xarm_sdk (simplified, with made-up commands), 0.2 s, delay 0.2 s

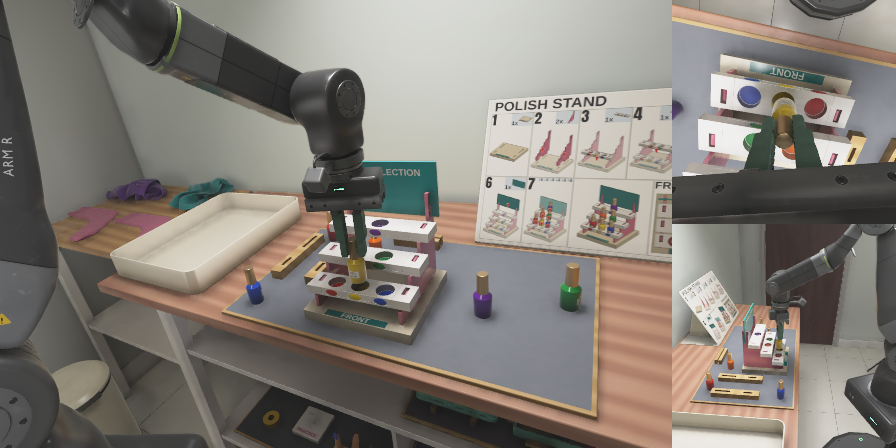R 384 -324 141, 0 0 -100, 14 99 0, 16. Base. Camera -164 -405 436, 90 17 -41, 11 -98 -16
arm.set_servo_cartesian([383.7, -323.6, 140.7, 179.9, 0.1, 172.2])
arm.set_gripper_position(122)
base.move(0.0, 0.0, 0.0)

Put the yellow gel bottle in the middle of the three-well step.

arm.set_servo_cartesian([381.3, -324.0, 135.8, 179.9, 0.1, 173.3])
arm.set_gripper_position(2)
